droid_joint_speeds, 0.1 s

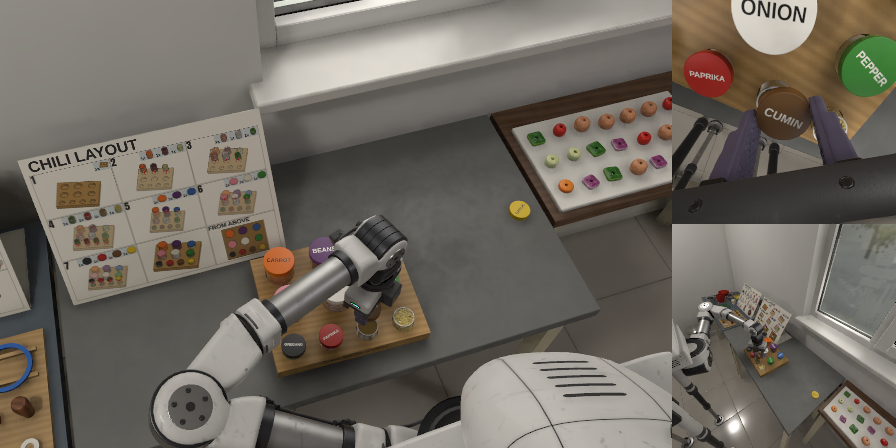R joints -69 105 82 137 74 85 74, 563 -11 100, 1 0 -100, 61 -80 0, 43. Torso joints 568. Base. Camera 109 241 1165, 50 -20 -84, -33 -94 3

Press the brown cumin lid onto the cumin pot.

[-0.07, -0.02, 0.02, 0.06, 0.04, -0.02, 0.01, 0.70, 0.000, 0.000, 0.000, 0.00]
